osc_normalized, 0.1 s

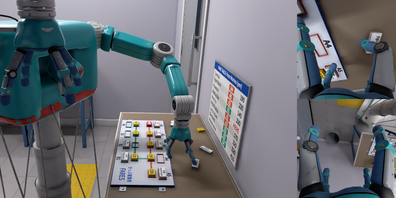R 366 -329 1281, 0 -1 -100, 23 97 -1, 126, tips 0 -73 123, 72 0 123, 0 72 123, -72 0 123. L 492 203 873, 0 0 -100, 56 83 0, 72, tips 0 42 123, 93 0 111, 0 -43 123, -94 0 111. Base. Camera 718 -666 1435, -37 86 -35, 92 40 3

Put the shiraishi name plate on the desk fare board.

[0.000, 0.000, 0.000, 0.000, 0.000, 0.000, -1.00, 0.000, 0.000, 0.000, 0.000, 0.000, 0.000, 0.000, 0.000, 0.000, 0.000, 0.000, 0.000, 0.081, 0.036, -0.008, -0.001, -0.007, 0.239, -0.14, 0.000, 0.000, 0.000, 0.000, 0.000, 0.000, 0.000, 0.000, 0.000, 0.000, 0.000, 0.000, 0.000, 0.000, 0.000]
